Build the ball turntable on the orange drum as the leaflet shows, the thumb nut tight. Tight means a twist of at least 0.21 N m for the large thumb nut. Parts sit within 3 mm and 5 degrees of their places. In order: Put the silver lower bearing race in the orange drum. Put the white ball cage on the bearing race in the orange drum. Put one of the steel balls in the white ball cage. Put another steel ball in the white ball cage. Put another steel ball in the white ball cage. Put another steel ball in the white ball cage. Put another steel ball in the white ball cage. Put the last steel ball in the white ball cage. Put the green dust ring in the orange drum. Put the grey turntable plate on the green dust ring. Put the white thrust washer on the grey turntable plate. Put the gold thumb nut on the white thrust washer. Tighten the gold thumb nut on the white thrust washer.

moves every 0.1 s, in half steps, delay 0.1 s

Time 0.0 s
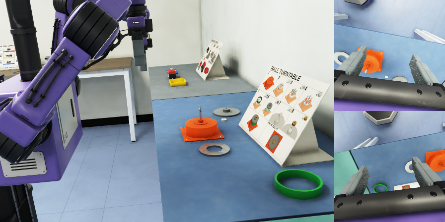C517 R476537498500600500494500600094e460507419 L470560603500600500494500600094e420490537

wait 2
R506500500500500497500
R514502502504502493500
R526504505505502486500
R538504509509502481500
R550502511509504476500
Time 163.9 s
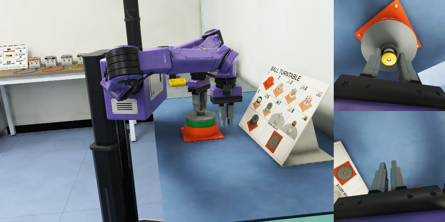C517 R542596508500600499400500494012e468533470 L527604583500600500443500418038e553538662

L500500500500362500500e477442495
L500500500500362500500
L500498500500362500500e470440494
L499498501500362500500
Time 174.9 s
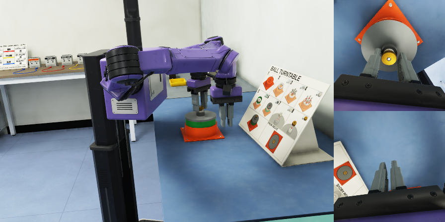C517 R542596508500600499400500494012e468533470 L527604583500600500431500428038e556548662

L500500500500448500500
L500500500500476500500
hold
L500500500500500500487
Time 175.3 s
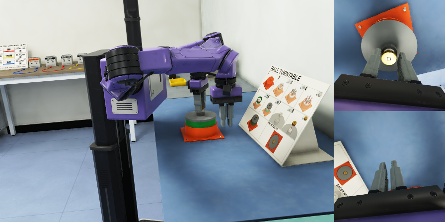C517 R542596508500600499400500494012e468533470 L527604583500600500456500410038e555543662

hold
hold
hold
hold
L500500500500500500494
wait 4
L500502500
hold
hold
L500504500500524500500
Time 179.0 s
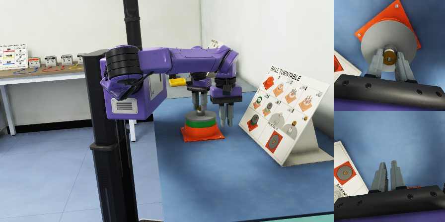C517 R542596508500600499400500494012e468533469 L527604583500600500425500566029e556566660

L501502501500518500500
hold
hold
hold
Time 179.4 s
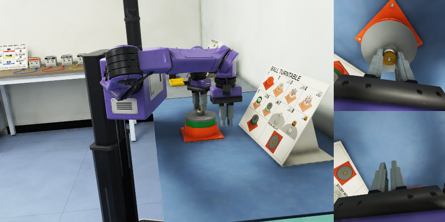C517 R542596508500600499400500494012e468533469 L527604583500600500432500574029e556568660

L501500501500518500500
L501500501500530500500
L500500500500530500500
hold
hold
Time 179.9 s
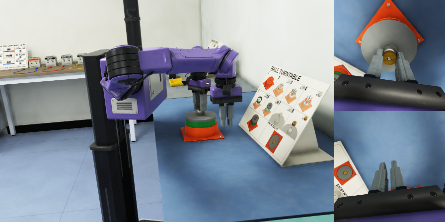C517 R542596509500600499400500494012e468533469 L528604583500600500442500581029e556569660

hold
L500500500500500500514
L500500500500500500509
hold
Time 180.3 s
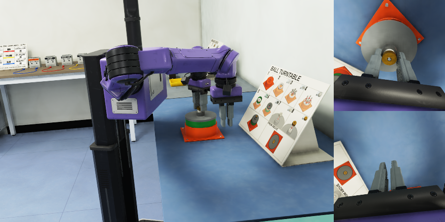C517 R542596509500600499400500494012e468533469 L527604583500600500444500583043e556569660

hold
L500500500500498500500
L500500500500478500500
L500500500500454500500e502488504
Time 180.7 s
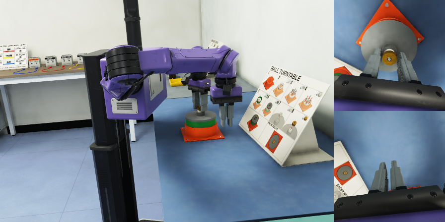C517 R542596508500600499400500494012e468533469 L527604583500600500443500582038e556569660

L500500500500420500500
L499500501500394500500
L500500500500376500500e503446511
L500500500500372500500
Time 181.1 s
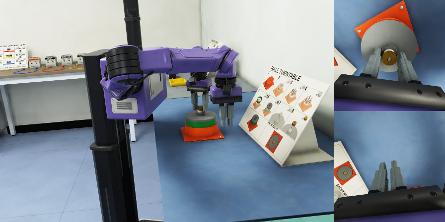C517 R542596508500600499400500494012e468533469 L527604583500600500411500546038e557565660

L500500500500370500500e499448507
L500498500500374500500
L500500500500392500500
L500500500500416500500
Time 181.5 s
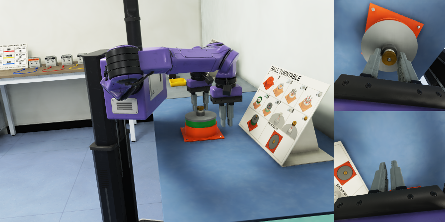C517 R542596508500600499400500494012e468533470 L527604583500600500404500470038e556555662

L500500500500450500500
hold
hold
L499500501500500500487
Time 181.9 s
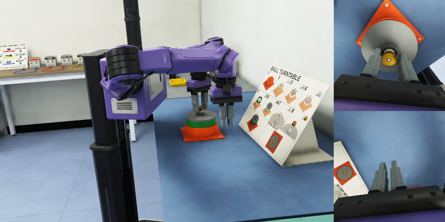C517 R542596508500600499400500494012e468533469 L527604583500600500417500444038e556549662

hold
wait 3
L500500500500500500494
Le501508501
hold
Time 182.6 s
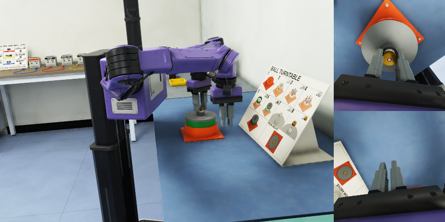C517 R542596508500600499400500494012e468533469 L528604583500600500417500444029e556549662

hold
hold
L500500500500522500500
L500500500500544500500
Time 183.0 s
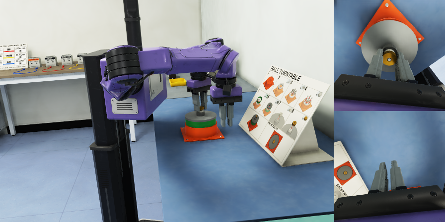C517 R542596508500600499400500494012e468533470 L528604583500600500417500444029e556550662

L500500500500578500500e504534498
L499500501500600500500
L499500501500616500500e504558493
L499500501500620500500
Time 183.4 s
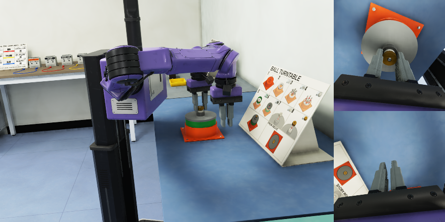C517 R542596508500600499400500494012e468533470 L527604583500600500401500486030e556554662

L499500499500604500500
L499500499500580500500
L499500499500548500500
hold
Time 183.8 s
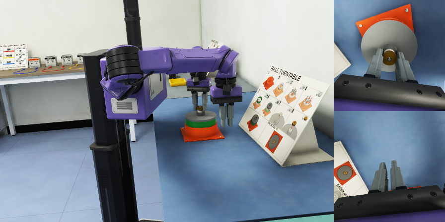C517 R542596508500600499400500494012e468533469 L527604583500600500410500543030e557562661

hold
hold
L500500500500516500500
L500500500500530500500e500520500
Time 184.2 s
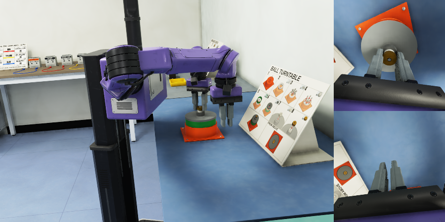C517 R542596508500600499400500494012e468533469 L527604583500600500412500548029e557563661

L500500500500530500500
hold
hold
hold
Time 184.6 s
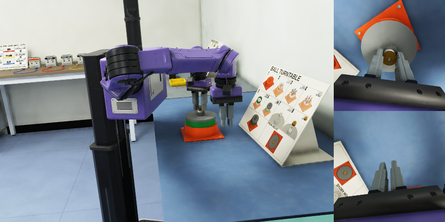C517 R542596508500600499400500494012e468533469 L527604583500600500420500560029e557566660

L500500500500516500500
L500500500500530500500
L500500500500530500500
hold
hold
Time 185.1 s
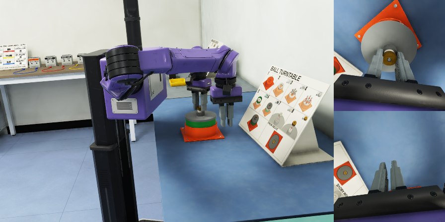C517 R542596508500600499400500494012e468533469 L527604583500600500427500569029e556567660

hold
L500500500500518500500
L500500500500530500500
L500500500500530500500
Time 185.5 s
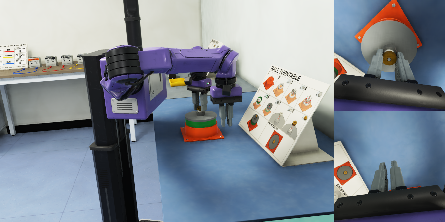C517 R542596509500600499400500494012e468533469 L527604583500600500430500571029e556567660

hold
hold
hold
L500500500500510500500
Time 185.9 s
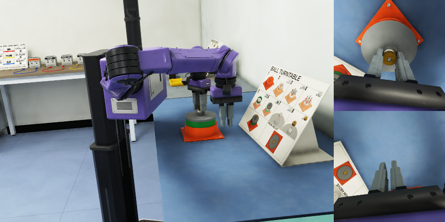C517 R542596509500600499400500494012e468533469 L527604583500600500439500579029e556568660

L500500500500518500500
L500500500500518500500
hold
hold
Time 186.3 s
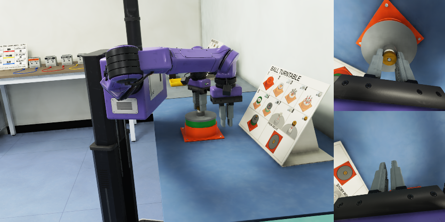C517 R542596508500600499400500494012e468533469 L527604583500600500445500584029e556569659

hold
L500500500500502500515
L500500500500502500513
hold
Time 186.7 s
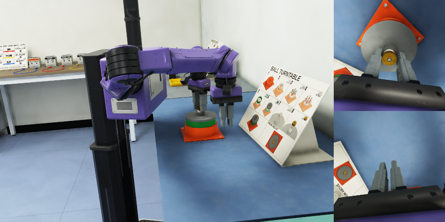C517 R542596508500600499400500494012e468533469 L527604583500600500446500584044e556569659

hold
L500490500e501500501
L500472500e503484497
L500444500e504456493
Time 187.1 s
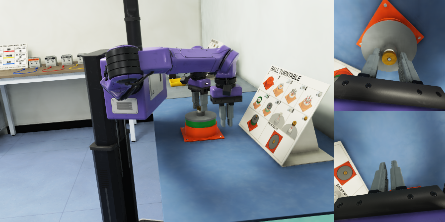C517 R542596508500600499400500494012e468533469 L527603583500600500447500585042e556569659

L499412499e507426493
L494388497e503406491
L490376493
L480376486
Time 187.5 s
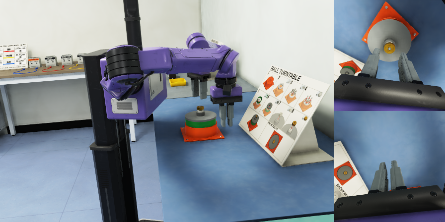C517 R542596508500600499400500494012e468533469 L527588583500600500447500585042e557559658

L470378480500500500500
L452392469
L434416462
L431454462
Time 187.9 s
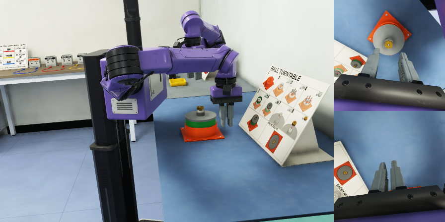C517 R542596509500600499400500494012e468533470 L521567579500600500447500585042e554540653

L446496473
L470518488
L489520497
hold
